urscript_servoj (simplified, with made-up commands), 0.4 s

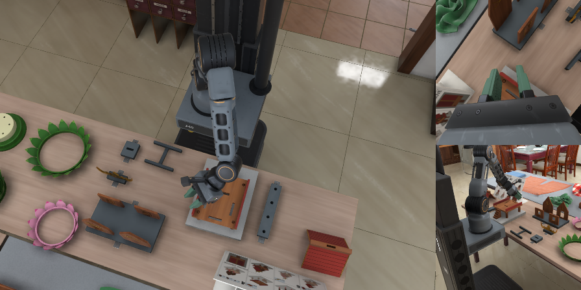R joints -28 21 122 113 -45 125, 484 83 880, 48 -49 -73, -71 -71 1, 30. Torso joints 421. Base. Camera 824 280 2065, -42 -14 -90, -31 95 0
servoj([-0.4804, 0.3617, 2.1339, 1.9723, -0.7888, 2.1894])
rq_move(174)
set_torso([0.421])
set_base([0.000, 0.000, 0.0000])

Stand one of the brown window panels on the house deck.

servoj([-0.3588, 0.4579, 1.9936, 2.1091, -0.9074, 2.2026])
set_base([0.000, 0.000, 0.0001])
